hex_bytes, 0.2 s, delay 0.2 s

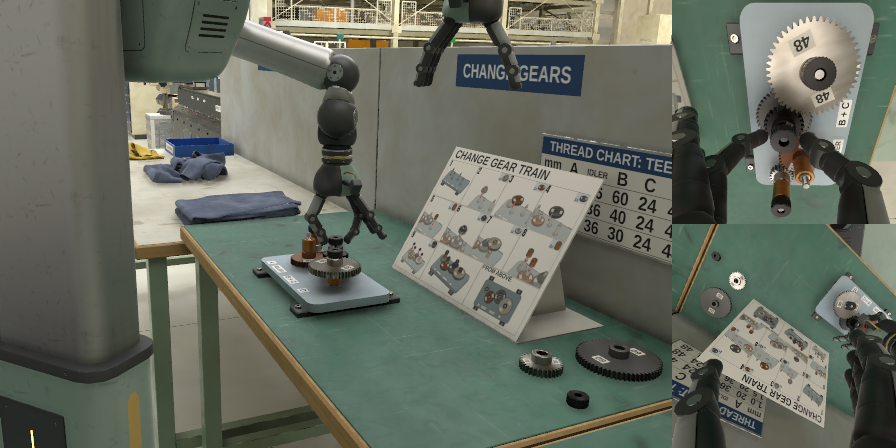R 212 28 1069, 0 100 0, -91 0 42, 126, tips 0 -75 145, 23 74 147, 0 74 147, -23 74 147. L 6 343 1240, 1 100 1, -94 1 -34, 32, tips 0 26 144, 23 -90 139, 0 -24 147, -23 -90 139. Base. Camera 450, 0 25 97, 100 -2 0

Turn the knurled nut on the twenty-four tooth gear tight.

8008008008008008000008008008008008008008008008008008008007FF7FF7FE7F38016D3CE68007E1800800800800800820800800800800800800800
